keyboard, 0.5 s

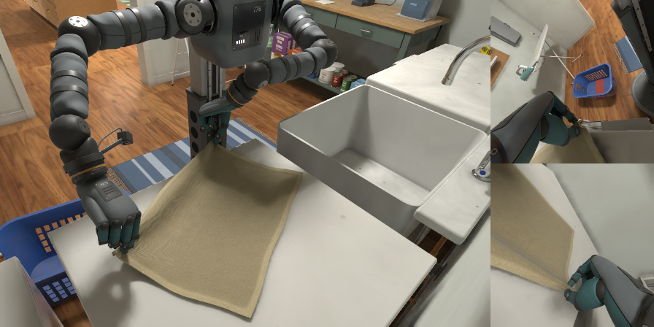R -204 498 360, -9 96 -25, 85 -6 -52, 0, tips 16 37 123, 16 56 125, 6 45 63, -10 43 57, -22 42 51. L -62 497 722, -8 97 -25, 93 -2 -37, 0, tips 15 -36 125, 18 -53 126, 6 -44 63, -10 -41 57, -22 -41 52. Camera 545, 4 62 78, 100 -6 0

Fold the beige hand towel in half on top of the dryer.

R> a29 r16 w20 l1 index 0 1 1 L> a30 r15 w21 i1 ring -1 -3 -2
